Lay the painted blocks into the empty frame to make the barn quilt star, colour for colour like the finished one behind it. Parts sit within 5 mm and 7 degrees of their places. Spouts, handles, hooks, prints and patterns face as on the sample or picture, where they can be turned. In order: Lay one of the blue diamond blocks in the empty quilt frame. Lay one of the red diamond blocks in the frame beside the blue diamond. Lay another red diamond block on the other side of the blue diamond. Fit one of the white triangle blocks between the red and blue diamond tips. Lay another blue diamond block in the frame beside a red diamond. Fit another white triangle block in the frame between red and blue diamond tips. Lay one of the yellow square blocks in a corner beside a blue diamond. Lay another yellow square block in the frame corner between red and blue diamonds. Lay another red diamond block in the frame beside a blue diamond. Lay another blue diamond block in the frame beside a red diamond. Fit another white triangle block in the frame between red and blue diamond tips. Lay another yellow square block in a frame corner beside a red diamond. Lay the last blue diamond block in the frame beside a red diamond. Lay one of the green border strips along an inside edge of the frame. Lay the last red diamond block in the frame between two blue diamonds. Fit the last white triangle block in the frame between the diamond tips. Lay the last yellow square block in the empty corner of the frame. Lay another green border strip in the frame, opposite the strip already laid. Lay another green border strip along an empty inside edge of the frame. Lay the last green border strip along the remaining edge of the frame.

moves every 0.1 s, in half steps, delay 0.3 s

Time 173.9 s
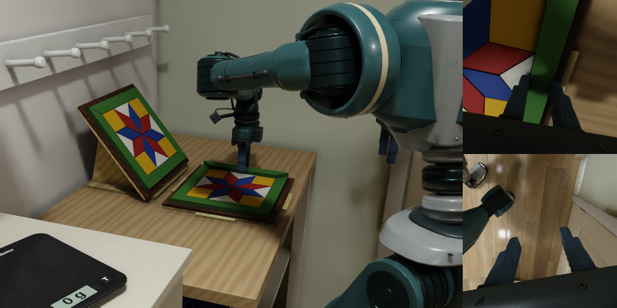C520 R606615574500600500494500600052e680577570 L512631587498600500528501596028e495553518

hold
hold
L500500500500500500540
L500500500500500500540
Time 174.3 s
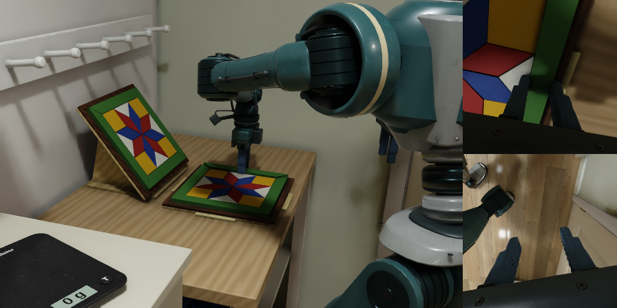C520 R606615574500600500494500600052e680577570 L512632587498600500528501596028e495554518

L500500500500500500540
L500500500500500500540
L500500500500500500538
hold
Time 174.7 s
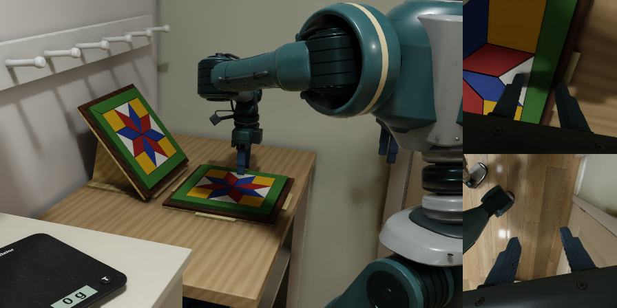C520 R606615574500600500494500600052e679577570 L512632587498600500528501596046e495554518

hold
hold
hold
hold
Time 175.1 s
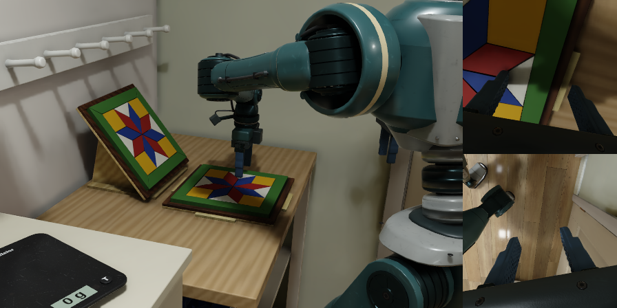C520 R606615574500600500494500600052e679577570 L512632587498600500528501596082e495554518

hold
L500496500
L501486498
L505468491
L514448477
L529420451e453450471
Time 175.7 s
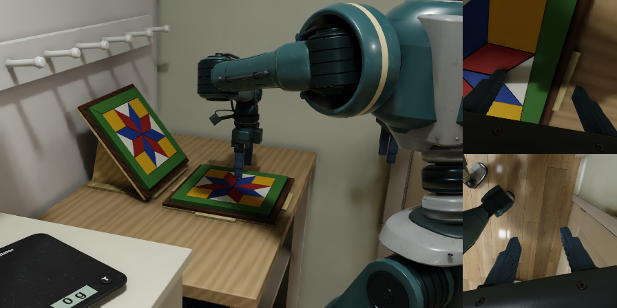C520 R606615574500600500494500600052e679577570 L512632587498600500528501596089e495554518

L544400426e445440462
L550404415e449446457
L548424421e465460467
L533454446
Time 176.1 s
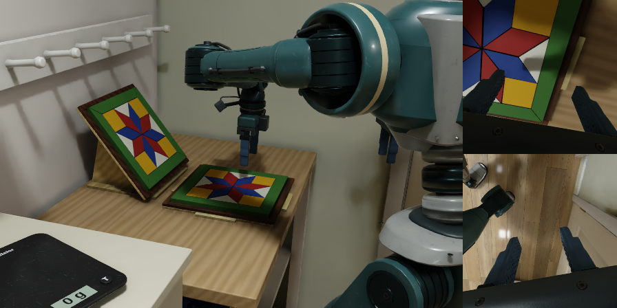C520 R606615574500600500494500600052e680577570 L516618580498600500528500596089e489548515

L518476470
L508492488
hold
hold
